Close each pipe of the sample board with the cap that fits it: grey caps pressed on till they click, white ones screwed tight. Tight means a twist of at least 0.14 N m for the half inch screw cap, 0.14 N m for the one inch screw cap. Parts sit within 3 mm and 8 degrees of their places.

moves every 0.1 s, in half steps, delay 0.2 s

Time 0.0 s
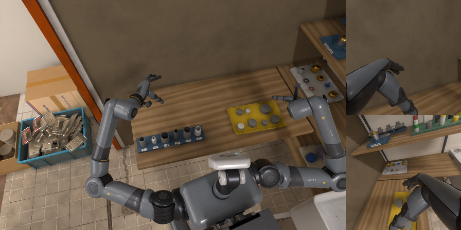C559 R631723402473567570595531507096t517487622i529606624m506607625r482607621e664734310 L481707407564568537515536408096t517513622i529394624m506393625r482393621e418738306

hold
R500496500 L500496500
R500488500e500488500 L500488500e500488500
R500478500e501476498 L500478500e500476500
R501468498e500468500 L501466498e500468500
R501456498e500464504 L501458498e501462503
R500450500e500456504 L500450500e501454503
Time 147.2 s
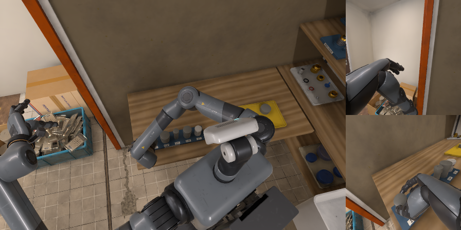C559 R454778375441571539565513575018t517522623i526569624m506545564r486542557e515688380 L385659346513568572580536452096t517513622i529394623m506393625r482393621e423691234

hold
hold
R502500501
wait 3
R500506500
R500514500
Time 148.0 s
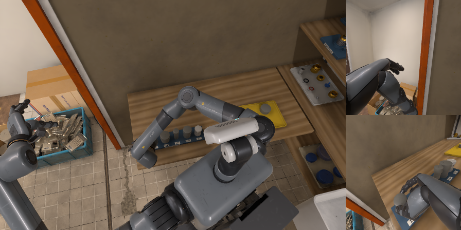C559 R454778375441571539565513575018t517522623i526569624m506545564r486542557e516688380 L385659346513568573580536452096t517513622i529394623m506393625r482393621e423691234

R500516500
R502516501
R502516501
R500520500t506541483i497462482
R499520502t505542482i497462481
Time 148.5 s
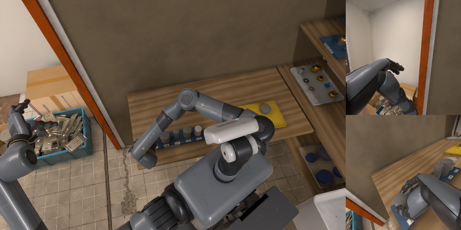C559 R454781375441571539565513575018t519522623i526569624m506545564r486542557e515690379 L385659346513568573580536452096t517513622i529394623m506393625r482393621e423691234

Rt503542482i497461480
hold
hold
R499510502
R500504500
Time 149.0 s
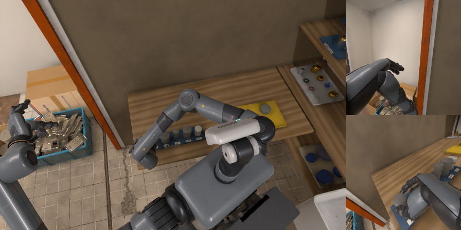C559 R454781375440570540565513575018t517522623i525568624m506545564r486542557e515691379 L385659345513567573580536452096t517513622i529394623m506393625r482393621e423691234

R500498500
R500494500
hold
hold
hold
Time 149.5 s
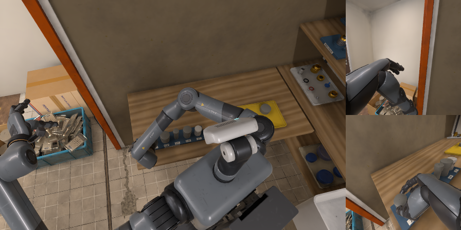C559 R454780375441571539565513575018t515522623i525568624m506545564r486542557e515690380 L385659346513568572580535452096t517513622i529394623m506393625r482393621e423691234

Rt504523494i498479493
R502502501t501500500i500499500
Rt500499500i500501500
Rt500499500i500501500
Rt500499500i500501500
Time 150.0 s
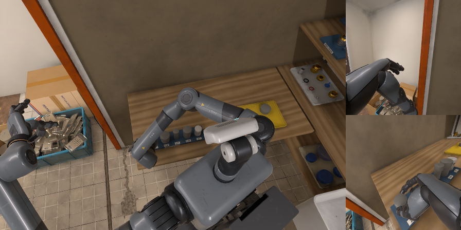C559 R454780375441571539565513575022t515519623i526570624m506545564r486542557e515690380 L385659346513568573580536452096t517513622i529394623m506393625r482393621e423691234

Rt500499500i500502500
Rt501494499i501507500m500499504r500499504
R501500498t502495499m500499507r500498506
R501490498t501498500i500503500m500499507r500498506
R500470500t501501501m500500506r500499505
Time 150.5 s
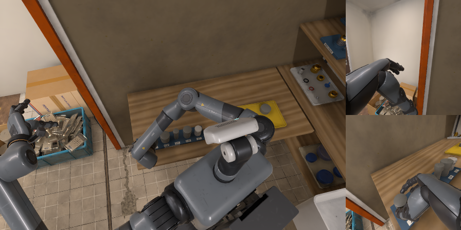C559 R454780375441571539565513575030t516514623i526577625m506543569r487541561e515690379 L385659346513568572580536452096t517513622i529394623m506393625r482393621e423691234

R500452500t501502501m500500504r500500504
R500442500
R500450500m500500502
R502474501t500501500r500500501
hold
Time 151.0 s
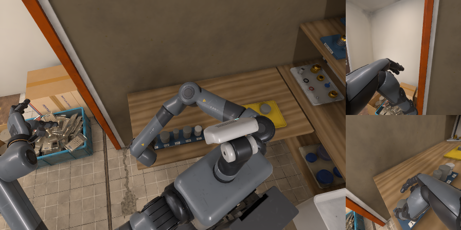C559 R454769375441571539565513575028t517516624i526577625m506543574r487540566e517682382 L385659346513568573580536452096t517513622i529394623m506393625r482393621e423691234

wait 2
R500500500
R505494502501500503500t500494500i501505501
R516480507503500503500t500489500i501511501
R529464513504500506500t500484500i501515500
R542452518507500510500t500483500i502516500
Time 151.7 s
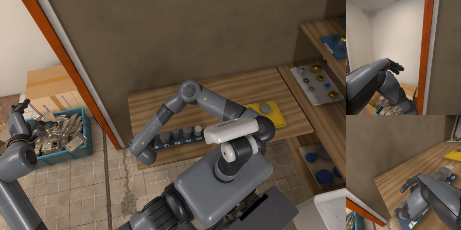C559 R455767375441570539565513575032t517513624i527580625m506543575r487540567e518679383 L385659346513568573580536452096t517513622i529394623m506393625r482393621e423691234

R551450522508500512500t500483499i501516499
R556452527508502512500t500487498i501512498
R552458525509502510500
R541470520508500508500
R527482512506500507500
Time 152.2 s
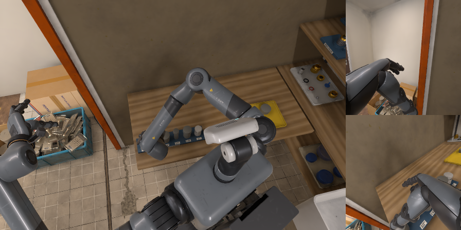C559 R469753382434561544563515576069t517488622i529603625m506543575r487540567e526668391 L385659346513568573580536452096t517513622i529394623m506393625r482393621e423691234

R513492506
hold
hold
hold
hold
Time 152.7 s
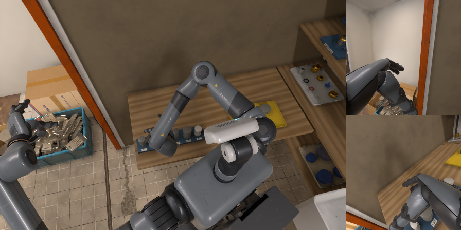C559 R472751384432557545563515576069t517487622i529602625m506543575r487540567e528665392 L385659346513568573580536452096t517513622i529394623m506393625r482393621e423691234

hold
hold
hold
hold
hold
